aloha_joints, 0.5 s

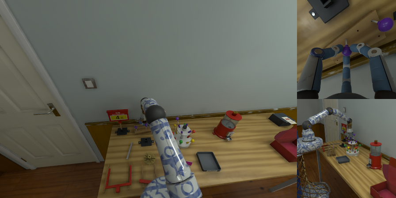R joints -14 61 -11 64 11 56 -26, 653 89 99, 0 -1 -100, 88 48 0, 19, tips 0 -17 146, 16 9 145, -15 9 146. Torso joints 586. Base. Camera 27 141 845, 80 -9 -59, -12 -99 0
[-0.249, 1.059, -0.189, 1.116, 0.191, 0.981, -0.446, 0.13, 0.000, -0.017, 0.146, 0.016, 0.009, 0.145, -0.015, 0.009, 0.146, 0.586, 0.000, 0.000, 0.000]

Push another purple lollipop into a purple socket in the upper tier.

[-0.251, 0.991, -0.193, 1.109, 0.179, 1.055, -0.439, 0.03, 0.000, -0.007, 0.142, 0.004, 0.003, 0.140, -0.003, 0.002, 0.140, 0.586, 0.000, 0.000, 0.000]
